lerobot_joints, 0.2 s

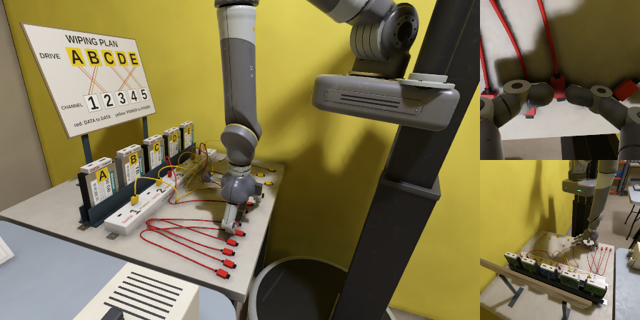R joints -53 63 2 123 46 -7 86, 268 278 7, 2 -6 -100, 27 -96 6, 11, tips 0 -19 159, 30 125 157, 0 15 161, -30 125 157. Torso joints 864. Base. Camera -53 755 454, 52 -76 -39, -80 -59 8
{"j1.pos": -53.3, "j2.pos": 63.3, "j3.pos": 1.9, "j4.pos": 123.3, "j5.pos": 46.4, "j6.pos": -7.3, "j7.pos": 85.8, "grip.pos": 7, "thumb_x.pos": 0.0, "thumb_y.pos": -18.6, "thumb_z.pos": 158.5, "index_x.pos": 30.3, "index_y.pos": 124.7, "index_z.pos": 156.6, "middle_x.pos": 0.0, "middle_y.pos": 15.4, "middle_z.pos": 160.5, "ring_x.pos": -30.3, "ring_y.pos": 124.6, "ring_z.pos": 156.7, "t1.pos": 864.4, "forward.pos": 0.0, "left.pos": 0.0, "turn_left.pos": 0.0}

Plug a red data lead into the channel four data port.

{"j1.pos": -53.4, "j2.pos": 63.3, "j3.pos": 1.8, "j4.pos": 123.3, "j5.pos": 46.5, "j6.pos": -7.3, "j7.pos": 85.8, "grip.pos": 0, "thumb_x.pos": 0.0, "thumb_y.pos": -16.7, "thumb_z.pos": 156.6, "index_x.pos": 30.3, "index_y.pos": 122.7, "index_z.pos": 158.6, "middle_x.pos": 0.0, "middle_y.pos": 10.9, "middle_z.pos": 158.0, "ring_x.pos": -30.3, "ring_y.pos": 122.7, "ring_z.pos": 158.2, "t1.pos": 864.3, "forward.pos": 0.1, "left.pos": 0.0, "turn_left.pos": 0.0}
